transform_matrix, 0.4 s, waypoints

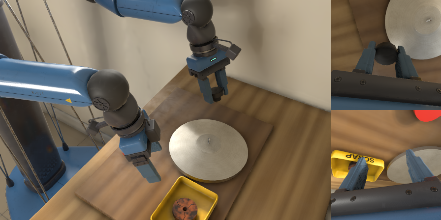R 505 -78 71, 30 16 -94, -48 88 0, 75. L 550 169 108, 34 -3 -94, -47 -87 -14, 40. Base. Camera 726 -430 627, -35 64 -69, 88 48 0
right matrix: -0.825 -0.477 0.303 0.505 -0.450 0.879 0.161 -0.078 -0.343 -0.004 -0.939 0.071; gripper: 0.075
left matrix: 0.816 -0.466 0.342 0.550 -0.484 -0.874 -0.035 0.169 0.316 -0.138 -0.939 0.108; gripper: 0.040
base: 0.000 0.000 0.000

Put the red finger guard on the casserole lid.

right matrix: -0.822 -0.484 0.300 0.430 -0.453 0.875 0.170 -0.046 -0.344 0.004 -0.939 0.066
left matrix: 0.816 -0.466 0.343 0.551 -0.484 -0.874 -0.035 0.169 0.316 -0.138 -0.939 0.108; gripper: 0.029
